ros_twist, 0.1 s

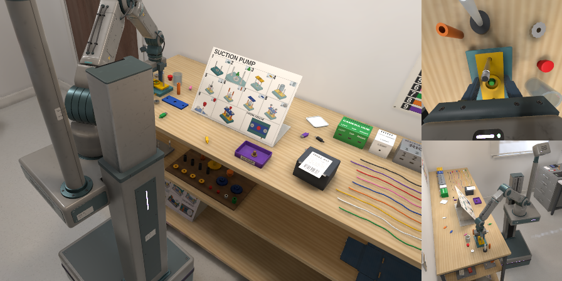R 329 -492 40, 0 1 -100, 10 -100 -1, 53. Base. Camera -739 370 751, 49 -62 -62, -75 -66 7

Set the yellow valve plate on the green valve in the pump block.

twist: {linear: {x: 0.000, y: 0.000, z: 0.000}, angular: {x: 0.00, y: 0.00, z: 0.00}}
gripper: {position: 0.065}
cmd_vel: {linear: {x: 0.000, y: 0.000}, angular: {z: 0.00}}
